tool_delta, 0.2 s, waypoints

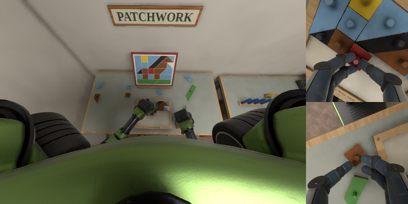R 213 821 129, -12 99 4, -95 -12 28, 15, tips 0 -17 145, 12 16 147, -12 15 146. L -13 830 227, -11 99 -5, 88 12 46, 1, tips 0 10 145, 12 -11 147, -12 -5 145. Base. Head -2 69. Camera 1674, 0 93 36, 100 0 0

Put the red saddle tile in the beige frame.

R501499500500501499501t500500500i500500499m500500500 L501500506500500500499t500496498i500507498m500500500 B500500500
